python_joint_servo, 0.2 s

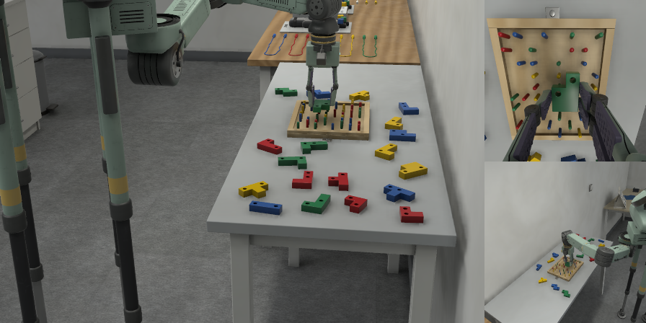R joints -63 109 86 115 71 86 61, 661 23 69, 0 0 -100, -92 39 0, 42. Torso joints 571. Base. Camera 44 -1704 662, 21 90 -39, 97 -23 -2
arm.servo_j([-1.096, 1.907, 1.499, 2.000, 1.236, 1.493, 1.071])
arm.gripper.move(0.042)
torso.move(0.571)
base.move(0.000, 0.000, 0.000)

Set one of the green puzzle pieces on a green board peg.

arm.servo_j([-1.100, 1.900, 1.507, 2.013, 1.252, 1.479, 1.064])
arm.gripper.move(0.036)
